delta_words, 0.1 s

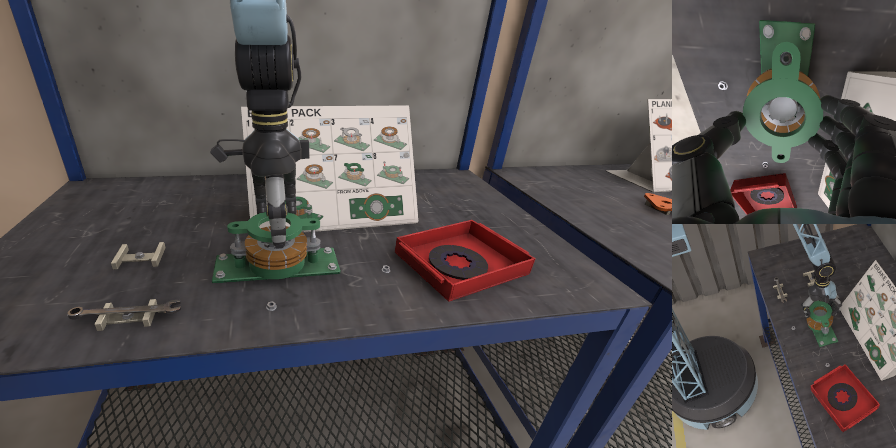R -99 339 620, 3 100 0, -17 1 98, 100, tips 0 -64 175, 30 55 178, 0 59 178, -30 48 178. Base. Camera 447, 2 49 87, 100 -4 0

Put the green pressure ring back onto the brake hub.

R down 1 close 15t500532498i500483499m500480499r500491499 B500500500
